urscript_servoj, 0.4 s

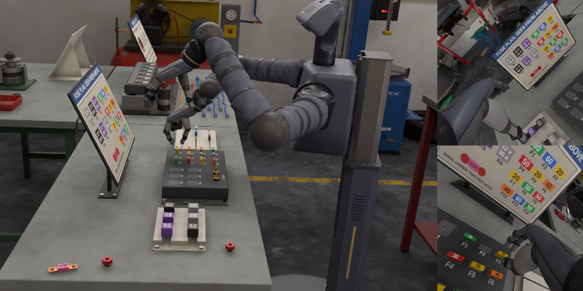R joints 87 27 -94 110 -132 77 -100, 535 -22 899, 2 1 -100, 99 14 2, 20, tips 14 29 124, 24 64 126, 3 63 125, -10 42 58, -22 40 52. L joints 96 74 -55 114 84 -98 37, 462 355 1146, 0 0 -100, -100 0 0, 96, tips 15 12 123, 21 -106 124, 4 -106 125, -13 -107 122, -28 -104 102. Torso joints 631. Base. Camera 103 1726 1554, 15 -93 -35, -98 -18 5
servoj([1.5181, 0.4723, -1.6352, 1.9166, -2.2995, 1.3525, -1.7366]) # right
rq_move(203) # right
set_thumb([0.014, 0.029, 0.124]) # right
set_index([0.024, 0.064, 0.126]) # right
set_middle([0.003, 0.063, 0.125]) # right
set_ring([-0.010, 0.042, 0.058]) # right
set_little([-0.022, 0.040, 0.052]) # right
servoj([1.6789, 1.2905, -0.9634, 1.9822, 1.4746, -1.7072, 0.6429]) # left
rq_move(0) # left
set_thumb([0.015, 0.012, 0.123]) # left
set_index([0.021, -0.106, 0.124]) # left
set_middle([0.004, -0.106, 0.125]) # left
set_ring([-0.013, -0.107, 0.122]) # left
set_little([-0.028, -0.104, 0.102]) # left
set_torso([0.631])
set_base([0.000, 0.000, 0.0000])

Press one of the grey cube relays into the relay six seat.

servoj([1.6163, 0.6761, -1.5620, 2.0745, -2.1475, 1.3718, -1.8553]) # right
rq_move(195) # right
set_thumb([0.015, 0.028, 0.124]) # right
set_index([0.024, 0.065, 0.125]) # right
set_middle([0.006, 0.065, 0.125]) # right
set_ring([-0.010, 0.041, 0.064]) # right
set_little([-0.022, 0.039, 0.058]) # right
set_base([0.000, 0.000, -0.0002])
